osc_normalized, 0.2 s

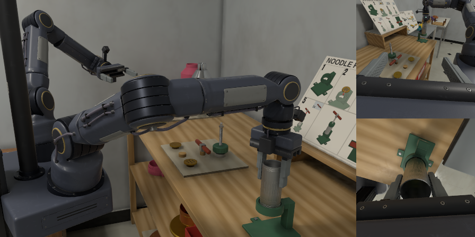R 387 -581 158, 0 0 -100, 9 -100 0, 50. L 428 215 285, 7 -99 -13, -100 -6 -5, 110. Base. Camera -262 -1044 546, 59 75 -30, 79 -61 0

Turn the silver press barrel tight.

[-0.001, 0.002, -0.002, 0.001, -0.006, -0.698, 0.26, 0.000, 0.000, 0.000, 0.000, 0.000, 0.000, -1.00, 0.000, 0.000, 0.000]
